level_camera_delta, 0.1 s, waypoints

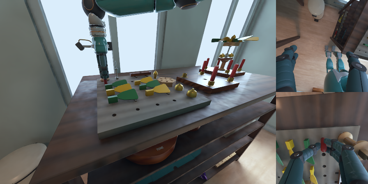R -148 107 404, 0 100 -1, -37 1 93, 4, tips 0 -10 145, 12 12 146, -12 9 146. L -413 -127 74, 0 100 0, 82 0 57, 126, tips 0 75 145, 12 -74 147, -12 -74 147. Base. Head -35 25. Camera 172, 0 42 91, 100 0 0

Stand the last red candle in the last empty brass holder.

R500498500500500500496t500506497i500495498m500496498 L500500500500500500500 B500500500 E501500
